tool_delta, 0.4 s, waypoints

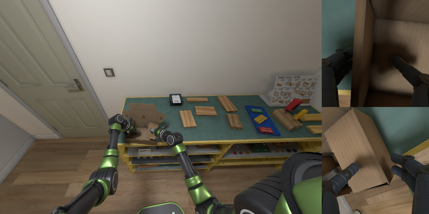R -35 756 458, -25 88 41, 79 43 -44, 55, tips 0 -38 145, 12 35 147, -12 35 146. L -239 817 519, -9 96 26, 99 11 -7, 54, tips 0 36 145, 12 -35 146, -12 -36 147. Base. Camera 840, 0 71 71, 100 0 0

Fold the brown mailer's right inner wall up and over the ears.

R497504539472502507502t500498500i500500500m500500500 L489498518505497502501t500501502i500500500m500500500 B500500500
